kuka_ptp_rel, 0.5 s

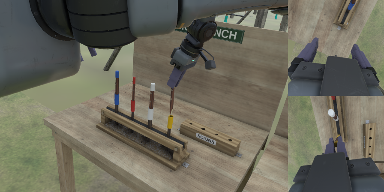R joints 101 40 -107 104 -62 17 66, 476 -125 305, -6 32 -94, 100 2 -6, 11. L joints 71 70 -72 103 -74 11 48, 476 323 298, 11 -41 -91, -97 -25 0, 94. Torso joints 567. Base. Camera -220 -513 627, 73 53 -43, 61 -79 6

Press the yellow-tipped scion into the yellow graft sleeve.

R: PTP_REL {A1 -1.85, A2 0.85, A3 0.54, A4 0.96, A5 1.09, A6 -3.33, A7 5.13}
R: GRIP(0.3)
